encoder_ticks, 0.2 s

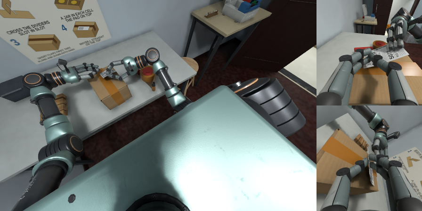R joints 18 3 99 74 -80 -27, 562 -36 172, 29 93 -21, 56 1 83, 0, tips 0 -8 145, 12 6 145, -12 6 147. L joints 41 1 63 76 -89 15, 636 16 168, 8 -97 -24, -100 -8 0, 0, tips 0 6 145, 12 -3 146, -12 -3 146. Torso joints 609. Base. Camera 106 -34 589, 36 -24 -90, -54 -84 0
2252,2084,3179,2894,1137,1741,0,0,-8,145,12,6,145,-12,6,147,2514,2054,2770,2912,1031,2218,0,0,6,145,12,-3,146,-12,-3,146,609,0,0,2048

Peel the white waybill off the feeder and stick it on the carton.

2242,2084,3177,2897,1140,1730,0,0,-3,143,12,1,143,-12,2,145,2503,2038,2782,2896,1041,2222,0,0,4,145,12,-2,145,-12,-1,146,609,0,0,2048
